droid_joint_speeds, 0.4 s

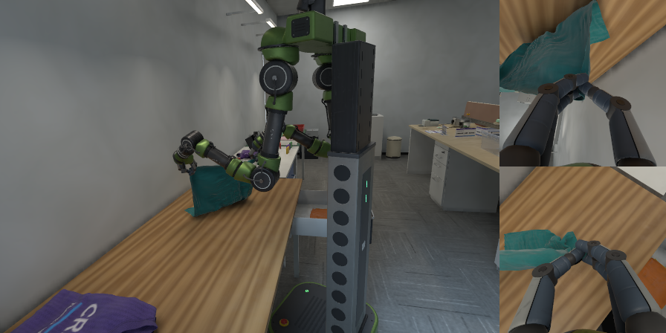R joints -33 -17 140 -2 -71 134, 429 -83 1043, 53 -25 -81, -42 -91 0, 0, tips 0 -5 145, 12 -2 146, -12 4 147. L joints 17 5 116 17 -71 -144, 583 254 1040, 35 -54 -76, 81 58 -4, 0, tips 0 2 144, 12 0 146, -12 -4 147. Torso joints 698. Base. Camera -444 1118 1411, 58 -77 -27, -80 -59 -6

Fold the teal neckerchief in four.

[-0.24, -0.17, -0.12, -0.10, 0.19, 0.34, 1.00, 0.000, 0.000, 0.000, 0.000, 0.000, 0.000, 0.000, 0.000, 0.000, 0.13, -0.26, 0.02, 0.06, 0.17, -0.24, 1.00, 0.000, 0.000, 0.000, 0.000, 0.000, 0.000, 0.000, 0.000, 0.000, 0.000, 0.000, 0.000, 0.000]
